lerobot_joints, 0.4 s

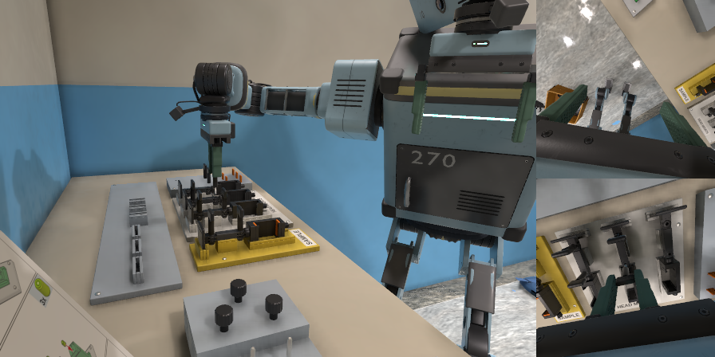R joints -42 82 85 120 93 -101 62, 351 -500 103, 0 -1 -100, -64 -77 1, 27. L joints 147 12 -86 94 116 -97 84, 432 -4 250, 0 0 -100, 0 -100 0, 110. Torso joints 342. Base. Camera 969 -13 300, -84 -47 -27, -49 87 2
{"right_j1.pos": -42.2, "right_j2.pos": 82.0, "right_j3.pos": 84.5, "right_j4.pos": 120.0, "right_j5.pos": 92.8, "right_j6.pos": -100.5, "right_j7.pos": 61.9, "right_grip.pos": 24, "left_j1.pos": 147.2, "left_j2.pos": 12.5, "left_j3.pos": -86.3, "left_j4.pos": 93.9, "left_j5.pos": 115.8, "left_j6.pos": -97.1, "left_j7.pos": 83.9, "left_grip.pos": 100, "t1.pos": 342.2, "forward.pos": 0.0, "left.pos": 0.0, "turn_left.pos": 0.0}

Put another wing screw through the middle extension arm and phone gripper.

{"right_j1.pos": -42.4, "right_j2.pos": 81.5, "right_j3.pos": 83.9, "right_j4.pos": 120.1, "right_j5.pos": 92.6, "right_j6.pos": -99.5, "right_j7.pos": 61.4, "right_grip.pos": 0, "left_j1.pos": 147.2, "left_j2.pos": 12.5, "left_j3.pos": -86.3, "left_j4.pos": 93.9, "left_j5.pos": 115.8, "left_j6.pos": -97.1, "left_j7.pos": 83.9, "left_grip.pos": 100, "t1.pos": 342.2, "forward.pos": 0.0, "left.pos": 0.0, "turn_left.pos": 0.0}
